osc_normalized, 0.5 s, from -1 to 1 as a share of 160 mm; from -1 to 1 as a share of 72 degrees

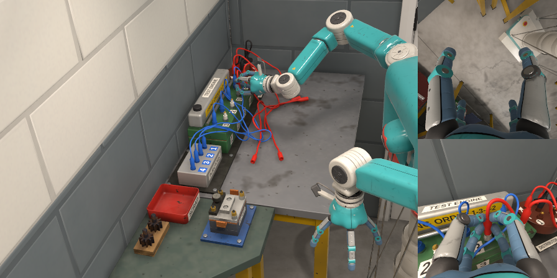R 566 -523 955, 80 -57 -18, -51 -49 -71, 14, tips 0 -11 122, 12 0 122, 0 16 123, -15 0 123. L 327 346 984, 0 -1 -100, -1 -100 1, 126, tips 0 73 123, 73 0 123, 0 -73 123, -73 0 123. Base. Camera 528 1243 1881, 8 -83 -55, -100 -4 -9

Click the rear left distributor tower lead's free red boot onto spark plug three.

[-0.003, 0.000, -0.145, 0.017, 0.016, 0.004, 1.00, 0.000, 0.000, 0.000, 0.000, 0.000, 0.000, 0.000, 0.000, 0.000, 0.000, 0.000, 0.000, -0.003, 0.000, 0.001, 0.000, 0.000, 0.000, -1.00, 0.000, 0.000, 0.000, 0.000, 0.000, 0.000, 0.000, 0.000, 0.000, 0.000, 0.000, 0.000, 0.000, 0.000, 0.000]
